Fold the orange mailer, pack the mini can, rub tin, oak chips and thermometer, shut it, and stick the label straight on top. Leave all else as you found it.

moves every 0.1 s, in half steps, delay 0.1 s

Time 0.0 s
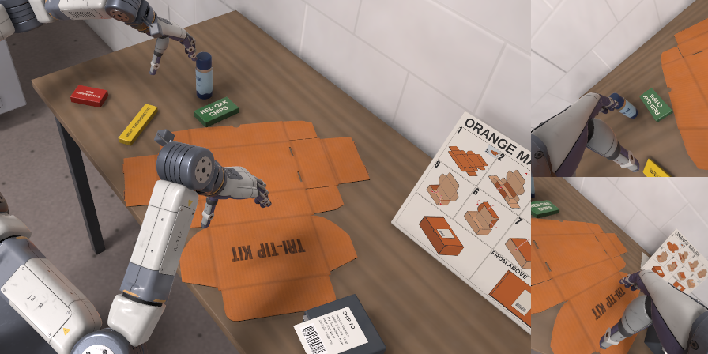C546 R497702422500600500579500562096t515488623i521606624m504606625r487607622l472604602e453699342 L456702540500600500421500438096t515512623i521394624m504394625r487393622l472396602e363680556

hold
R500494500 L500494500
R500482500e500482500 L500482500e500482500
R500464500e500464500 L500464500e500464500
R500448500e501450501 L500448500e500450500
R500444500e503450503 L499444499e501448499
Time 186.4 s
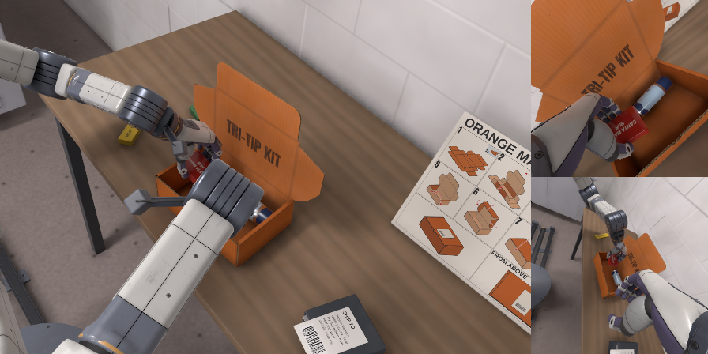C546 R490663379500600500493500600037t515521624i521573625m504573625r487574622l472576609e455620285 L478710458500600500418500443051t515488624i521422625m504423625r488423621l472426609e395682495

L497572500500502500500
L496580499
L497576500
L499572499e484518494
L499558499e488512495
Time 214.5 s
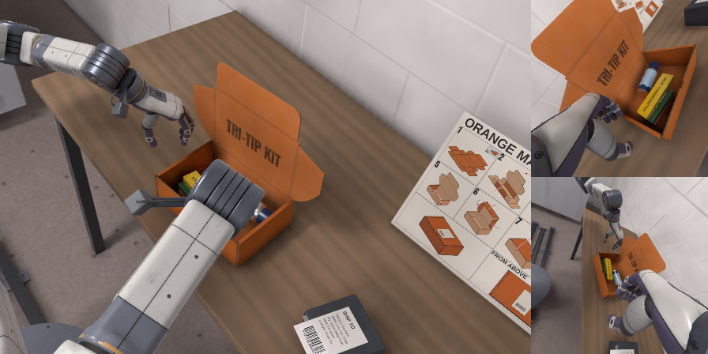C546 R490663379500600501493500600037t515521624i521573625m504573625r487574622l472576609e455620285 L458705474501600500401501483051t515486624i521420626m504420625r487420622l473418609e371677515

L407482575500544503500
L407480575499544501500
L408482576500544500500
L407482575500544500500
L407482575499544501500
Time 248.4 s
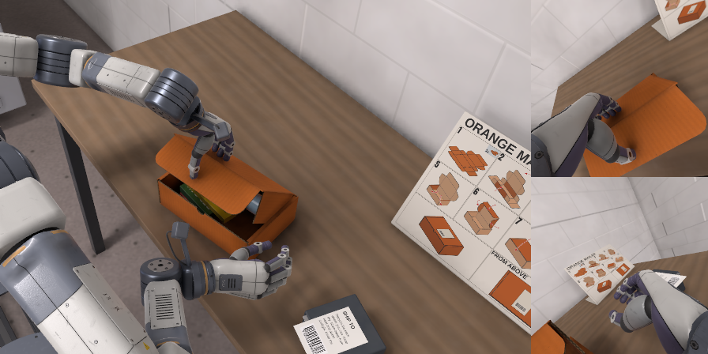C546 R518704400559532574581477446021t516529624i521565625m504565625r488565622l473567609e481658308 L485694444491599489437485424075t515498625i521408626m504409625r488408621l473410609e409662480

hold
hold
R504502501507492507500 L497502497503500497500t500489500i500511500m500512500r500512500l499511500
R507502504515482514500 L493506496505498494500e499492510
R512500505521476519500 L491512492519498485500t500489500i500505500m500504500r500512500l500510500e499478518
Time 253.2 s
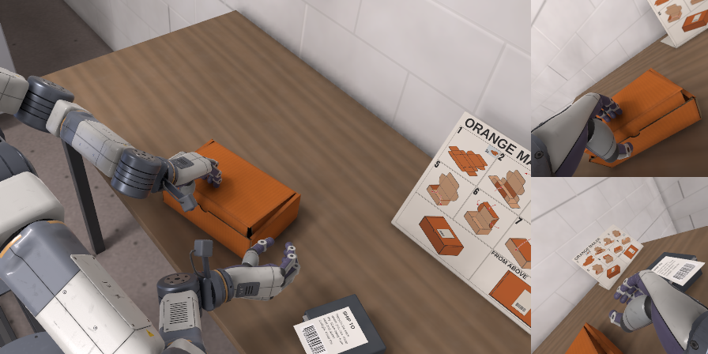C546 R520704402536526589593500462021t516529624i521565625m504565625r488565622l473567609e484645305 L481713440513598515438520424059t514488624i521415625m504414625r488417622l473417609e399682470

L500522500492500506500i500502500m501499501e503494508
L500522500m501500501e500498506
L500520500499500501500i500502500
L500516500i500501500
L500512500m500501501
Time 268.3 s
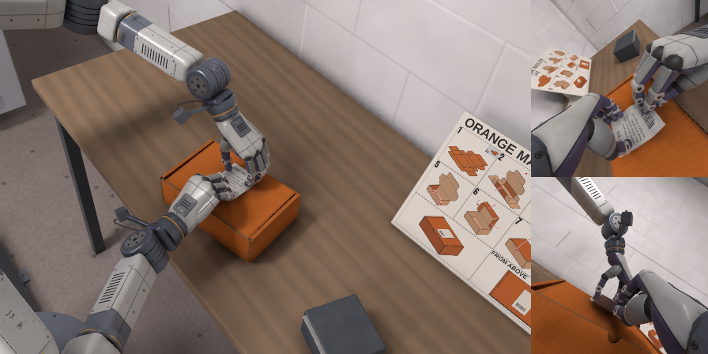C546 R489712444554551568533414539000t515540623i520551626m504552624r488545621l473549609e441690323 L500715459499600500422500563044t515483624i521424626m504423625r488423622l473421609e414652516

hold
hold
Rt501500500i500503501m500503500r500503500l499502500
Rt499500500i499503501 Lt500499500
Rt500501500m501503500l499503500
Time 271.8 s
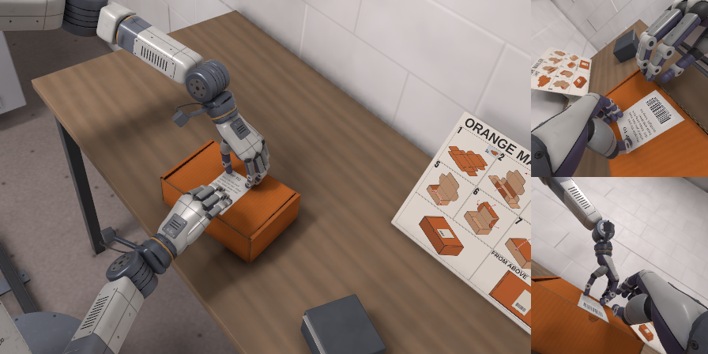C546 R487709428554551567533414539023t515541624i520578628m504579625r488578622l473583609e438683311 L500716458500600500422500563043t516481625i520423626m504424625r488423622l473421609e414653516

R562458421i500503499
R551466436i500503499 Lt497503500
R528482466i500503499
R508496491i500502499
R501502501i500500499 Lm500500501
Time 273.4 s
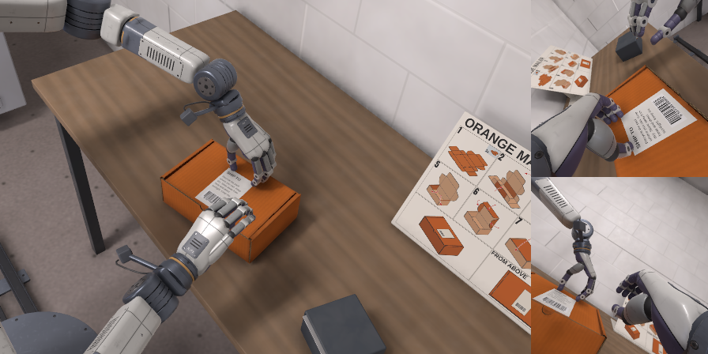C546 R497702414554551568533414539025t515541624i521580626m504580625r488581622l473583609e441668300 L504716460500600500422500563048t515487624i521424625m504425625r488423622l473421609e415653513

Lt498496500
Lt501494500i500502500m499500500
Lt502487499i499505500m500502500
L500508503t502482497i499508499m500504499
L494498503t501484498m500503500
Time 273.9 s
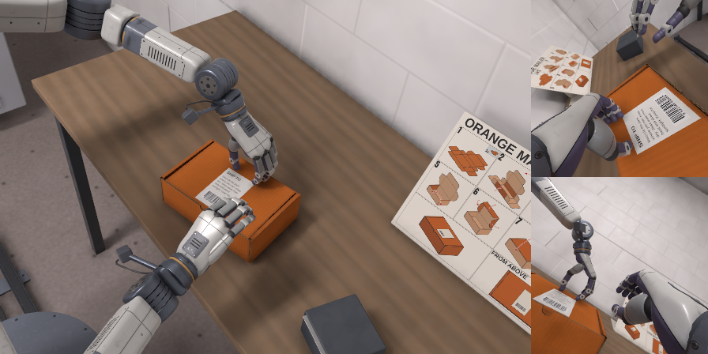C546 R497702414554551568533414539025t515541624i521580626m504580625r488581622l473583609e441668300 L505716460500600500422500563041t515482624i521426625m504425625r488423622l473421609e416653513

L485488502t500497500i500502500r500507500l500507500
L473482494t499512502i501496501m500496501r500501500l500500499
L467482480500502500500l500499500
L469488472e495488512
L484494479i500499500
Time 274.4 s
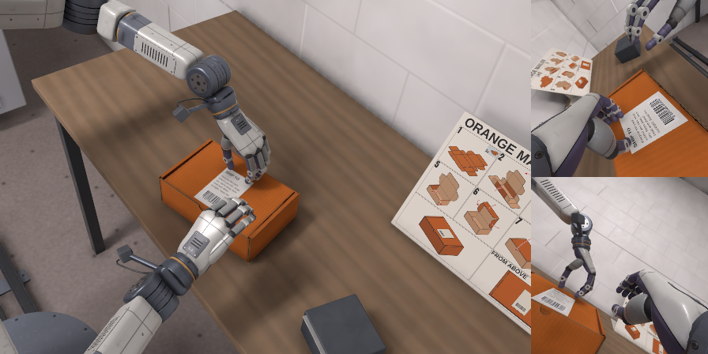C546 R497702414554551568533414539025t515541624i521580626m504580625r488581622l473583609e441668300 L500713458500600500422500563041t515481624i521424626m504424625r488424622l473422609e413652516

hold
L500502500
hold
L496500496
L484500479
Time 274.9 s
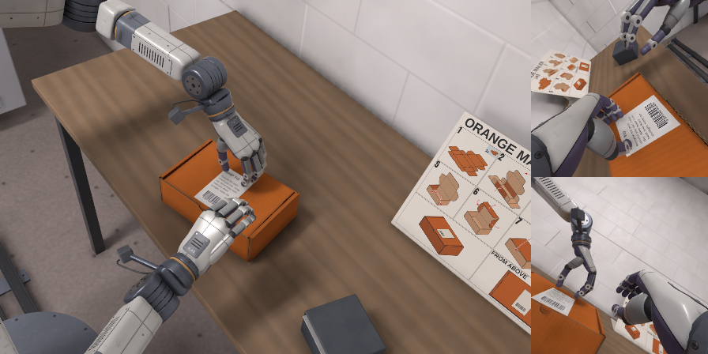C546 R497702414554551568533414539025t515541624i521580626m504580625r488581622l473583609e441668300 L498713456500600500423500563044t515483624i521424625m504424625r488424622l473421609e413651517

L472500463
L460500449
L455500445
L455502445
L463504455
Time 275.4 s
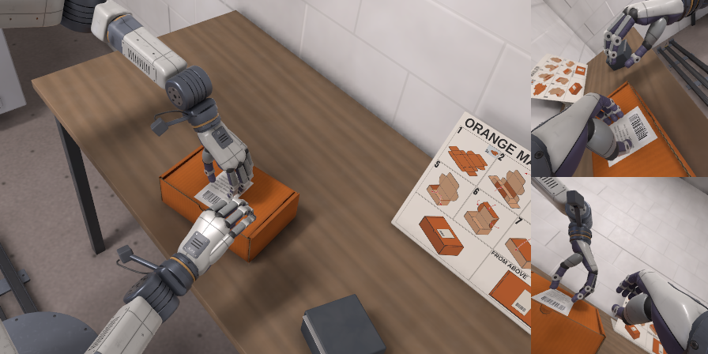C546 R497702414553551568533414539025t515541624i521580626m504580625r488581622l473583609e441668300 L490713446500600500423500563044t515483624i521424625m504424625r488424622l473421609e412651517

L476510470
L488516486
L496520496e501506496
L499518499e501500499
Le501500499
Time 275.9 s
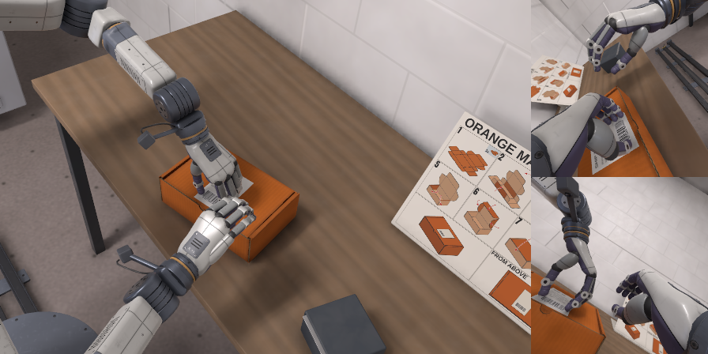C546 R497702414554551568533414539025t515541624i521580626m504580625r488581622l473583609e441668300 L486716441500600500423500563044t515483624i521424625m504424625r488424622l473421609e412654516

hold
hold
L503502503
L513502515t501500500
L521502527m499499501
L527502536
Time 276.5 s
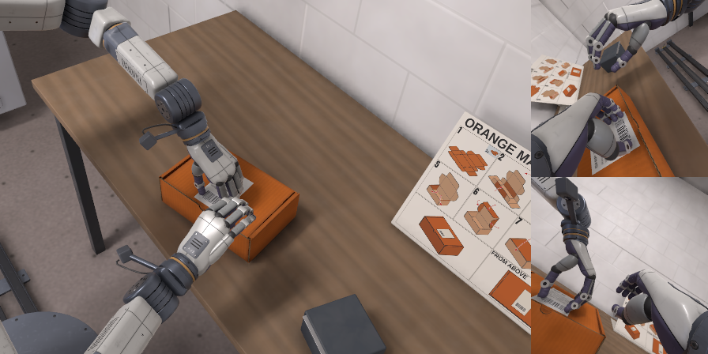C546 R497702414554551568533414539025t515541624i521580626m504580625r488581622l473583609e441668300 L487717442500600500423500563044t515483624i521424625m504424625r488424622l473421609e413653516

L528502537
L530504536
L528504534
L528504534t499500500
L528506537
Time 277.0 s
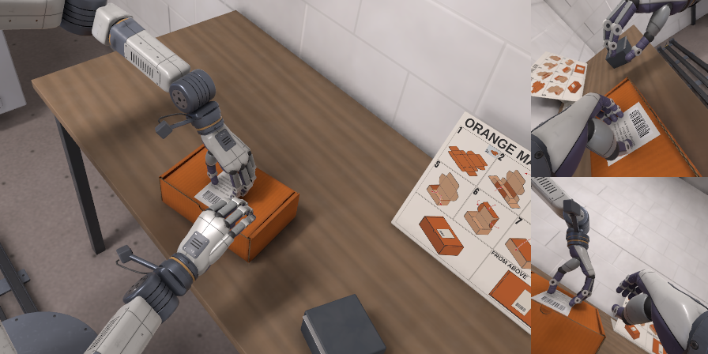C546 R497702414554551568533414539025t515541624i521580626m504580625r488581622l473583609e441668300 L494716450500600500423500563044t516483624i521424625m504424625r488424622l473421609e413652517

L528506537
L524506533
L515506522m500498501
hold
hold
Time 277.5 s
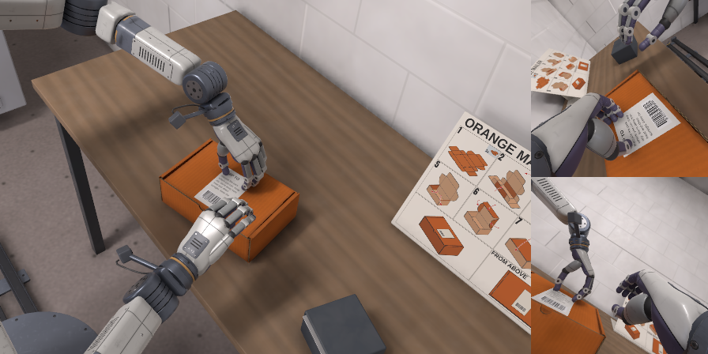C546 R497702414554551568533414539025t515541624i521580626m504580625r488581622l473583609e441668300 L499716457500600499423501563044t515483624i521424625m504424625r488424622l473421609e413652516

hold
L499480504t499499501
L495452506e498468517
L479434514
L454438523m500501499
L428450537t500501499
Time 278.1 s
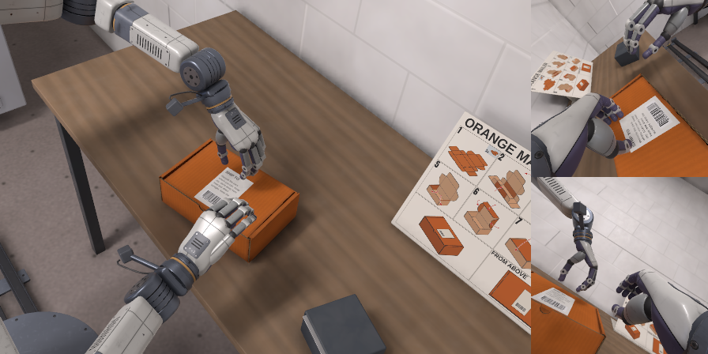C546 R498702414553551568533414539025t515541624i521580626m504580625r488581622l473583609e441668300 L496708459500600500423500563044t514482625i521424625m504423626r488424622l473421609e412648519

L410456548
L402462554
L399462554e407472566
L400464552e406470558
L399464551e400470552
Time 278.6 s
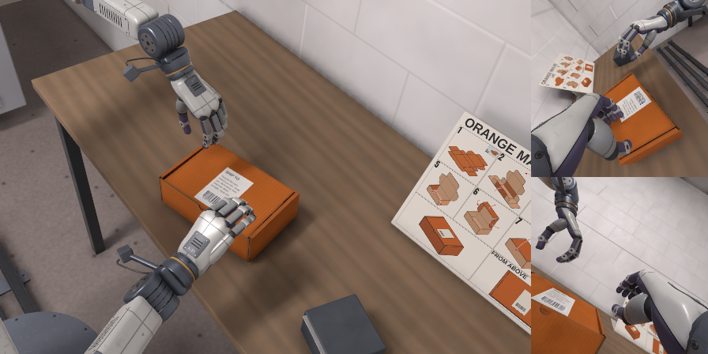C546 R497702414553551568533414539025t515541624i521580626m504580625r488581622l473583609e441668300 L474697470501600500422501563044t514483624i521424625m504424625r488424622l473421609e394642535

L399464554e397472544
L404466551
L436478534
L471490514
hold
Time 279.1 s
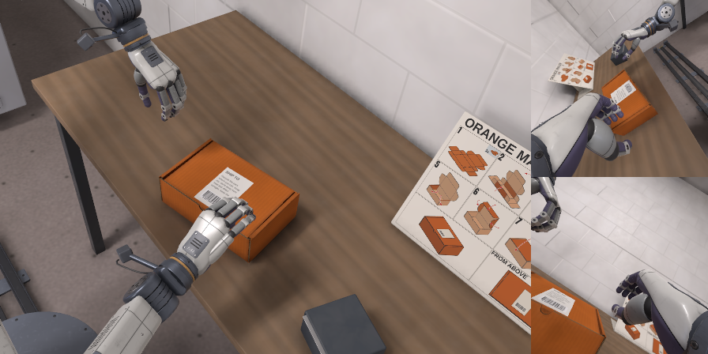C546 R497702414554551568533414539025t515541624i521580626m504580625r488581622l473583609e441668300 L454690481501600500422501563044t514483624i521424625m504424625r488424622l473421609e370635545

hold
hold
hold
hold
hold
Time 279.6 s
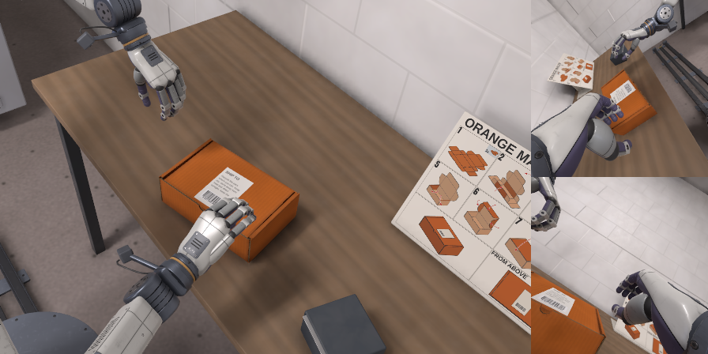C546 R497702414554551568533414539025t515541624i521580626m504580625r488581622l473583609e441668300 L454690481500600500423500563044t514483624i521424625m504424625r488424622l473421609e370635545

hold
R508484477t500485501i500495500m500495500r500494500l500495500
R514468456t500470501i500503500m500503500r500502500l500503500 L499500501
R519456441
R517456440l500504500
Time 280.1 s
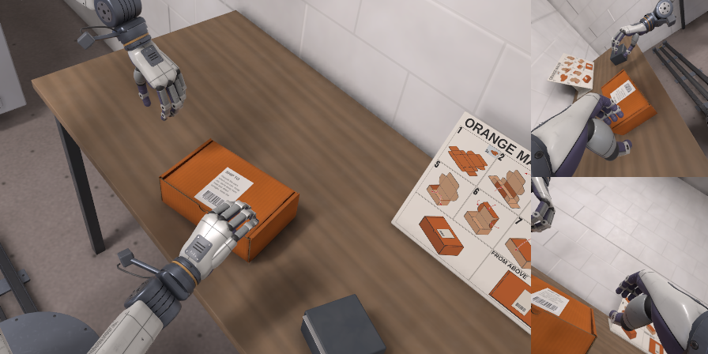C546 R499698409553551567533414539042t515522625i521580626m504579625r488580622l473582609e440664297 L454690481500600500423500563044t514483624i521424625m504424625r488424622l473421609e370635545

R519456441l500501500
R518460445
R513474465
hold
R501498499
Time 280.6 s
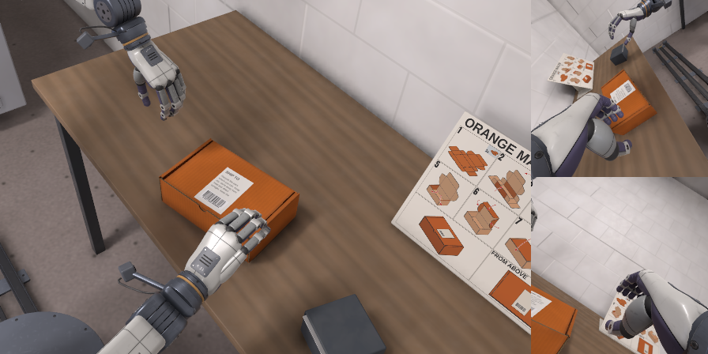C546 R503689397553551568533414539057t515511625i521583626m504583625r488583622l473585609e439649289 L454690481500600500423500563044t514483624i521424625m504424625r488424622l473421609e370635545

hold
hold
hold
hold
hold
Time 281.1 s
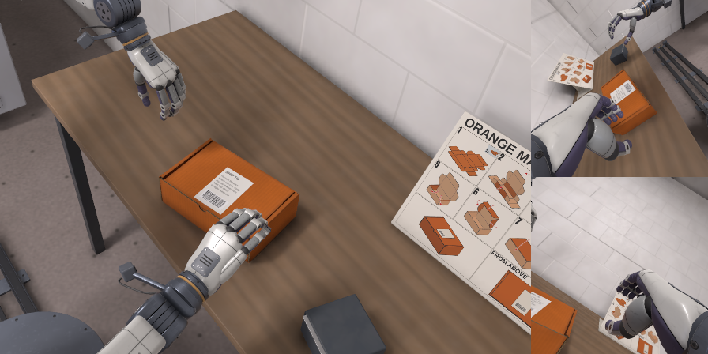C546 R503689397553551568533414539057t515511625i521583626m504583625r488583622l473585609e439649289 L454690481500600500423500563044t514483624i521424625m504424625r488424622l473421609e370635545

hold
hold
hold
hold
hold
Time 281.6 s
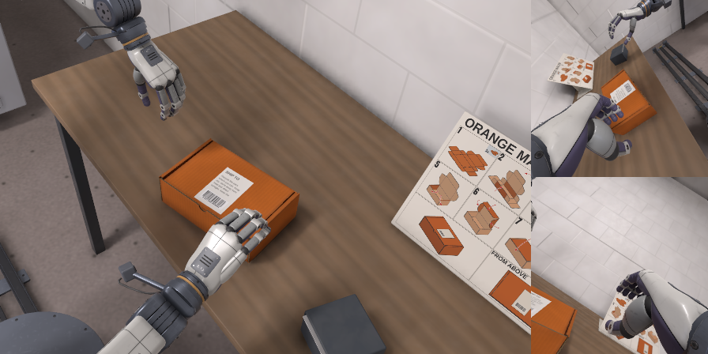C546 R503689397553551568533414539057t515511625i521583626m504583625r488583622l473585609e439649289 L454690481500600500423500563044t514483624i521424625m504424625r488424622l473421609e370635545

done
